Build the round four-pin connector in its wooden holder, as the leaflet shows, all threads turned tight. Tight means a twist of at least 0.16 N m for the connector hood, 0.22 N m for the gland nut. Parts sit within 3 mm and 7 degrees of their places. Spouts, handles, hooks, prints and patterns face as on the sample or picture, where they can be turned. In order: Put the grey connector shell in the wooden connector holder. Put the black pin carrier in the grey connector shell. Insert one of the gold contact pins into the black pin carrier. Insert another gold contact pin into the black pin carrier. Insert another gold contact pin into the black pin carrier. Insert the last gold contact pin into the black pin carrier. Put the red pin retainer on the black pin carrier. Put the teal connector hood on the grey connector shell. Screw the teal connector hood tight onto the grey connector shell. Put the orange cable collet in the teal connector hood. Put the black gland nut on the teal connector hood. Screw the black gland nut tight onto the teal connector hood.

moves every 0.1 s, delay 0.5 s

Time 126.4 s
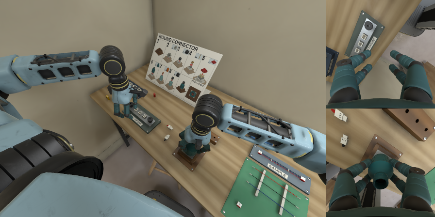C550 R529620302500600500599500484035t519475630i519526631m481526631r481474631e596566264 L465602332500600500483500401040t518528631i519472631m481472631r481528631e395545301

Ri502469487m502469488r502531487
R500500499t499512497i501480494m501481494r501520494
R500501499500499500500t500502499i500497499m500497499r500503499
R500501499501498500500t500498500i500502500m500502500r500498500
R500501499501495500500t500496500i500503500m500503500r500496500
R501500499500485500500t500493500i500506500m500506500r500493500
R501500499500464500500t500492501i500507500m500507500r500492500
R500499499500443500500m500507500r500494500
R500499498500429500500t499498500i500503500m500503500r500497500
R500500498500424500500t499500500e501492501
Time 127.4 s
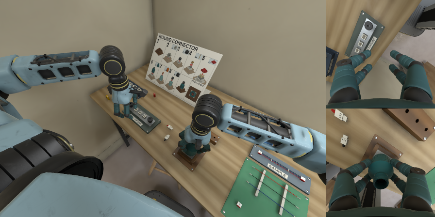C550 R529620302500600500599500485039t519473630i519529631m481528631r481473631e596566264 L465602332500600500483500401040t518528631i519472631m481472631r481528631e395545301

R501500498500422500500
R501500499500422500500
R501499499500422500500e501491501
R500500499500422500500
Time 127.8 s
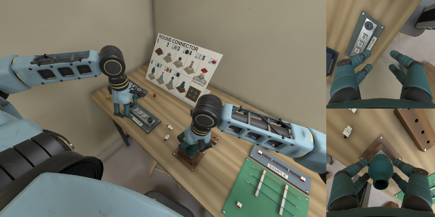C550 R529620302500600500596500527053t519465631i519535631m481535631r481466631e596565264 L465602332500600500483500401040t518528631i519472631m481472631r481528631e395545301

R500499499500422500500
R500499499500422500500
R501500499500422500500e501494500
R501500499500422500500
